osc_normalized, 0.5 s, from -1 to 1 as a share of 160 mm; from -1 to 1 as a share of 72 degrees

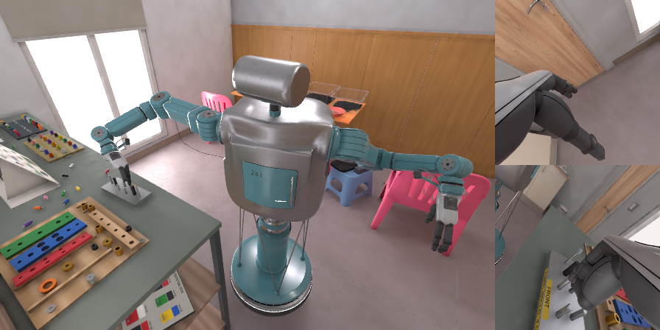R 239 -571 57, 15 22 -97, 50 82 26, 0, tips 21 44 80, 17 49 125, 6 44 74. L 144 542 50, 0 0 -100, -100 0 0, 96, tips 15 12 123, 21 -106 124, 4 -106 125. Base. Camera 832 165 676, -78 -28 -56, -33 94 -1

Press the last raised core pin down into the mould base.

[0.006, 0.005, 0.062, 0.000, 0.000, 0.000, 1.00, 0.000, 0.000, 0.000, 0.006, -0.022, -0.012, 0.000, 0.000, 0.000, 0.000, 0.000, 0.000, 0.000, 0.000, 0.000, -1.00, 0.000, 0.000, 0.000, 0.000, 0.000, 0.000, 0.000, 0.000, 0.000, 0.000, 0.000, 0.000]
